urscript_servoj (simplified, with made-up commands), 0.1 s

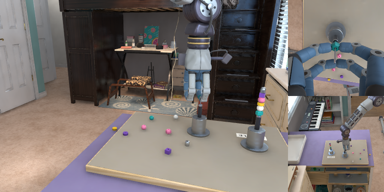R joints -1 68 61 0 52 106, 918 12 120, 0 0 -100, -26 -97 0, 10, tips 18 -14 131, 18 13 130, -18 6 130, -18 -6 130. Torso joints 551. Base. Camera 631 -570 334, 22 93 -30, 97 -23 0
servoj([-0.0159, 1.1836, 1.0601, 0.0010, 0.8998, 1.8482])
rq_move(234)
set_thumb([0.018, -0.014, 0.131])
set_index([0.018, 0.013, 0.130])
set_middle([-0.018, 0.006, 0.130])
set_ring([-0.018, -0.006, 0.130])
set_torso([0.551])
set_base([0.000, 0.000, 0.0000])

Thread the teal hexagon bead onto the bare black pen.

servoj([-0.0159, 1.1930, 1.0573, 0.0010, 0.8925, 1.8482])
rq_move(255)
set_thumb([0.018, -0.008, 0.128])
set_index([0.018, 0.004, 0.127])
set_middle([-0.018, -0.001, 0.126])
set_ring([-0.018, 0.001, 0.126])
set_base([0.000, 0.000, 0.0001])
